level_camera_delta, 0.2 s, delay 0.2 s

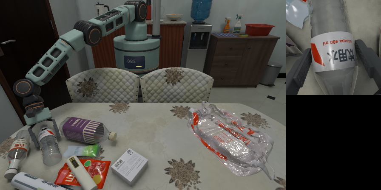R -395 486 442, 39 77 -51, -80 0 -60, 69. Camera 507, -1 52 85, 100 1 0

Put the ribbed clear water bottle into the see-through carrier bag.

R501500499500500500482
